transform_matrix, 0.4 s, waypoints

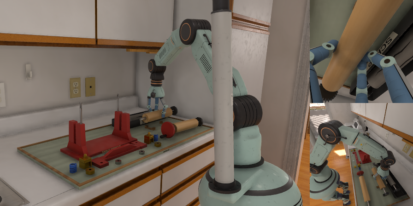R 509 -186 79, -1 1 -100, 100 1 -1, 27, tips 0 -52 146, 4 4 145, -5 4 145. Base. Camera -379 868 426, 63 -75 -21, -76 -65 4
matrix: -0.008 1.000 -0.005 0.509 1.000 0.008 0.006 -0.186 0.006 -0.005 -1.000 0.079; gripper: 0.027; thumb: 0.000 -0.052 0.146; index: 0.004 0.004 0.145; middle: -0.005 0.004 0.145
base: 0.000 0.000 0.000

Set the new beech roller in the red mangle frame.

matrix: -0.008 1.000 -0.008 0.510 1.000 0.008 0.006 -0.186 0.006 -0.008 -1.000 0.082; gripper: 0.042; thumb: 0.000 -0.009 0.132; index: -0.033 -0.019 0.101; middle: 0.032 -0.019 0.101
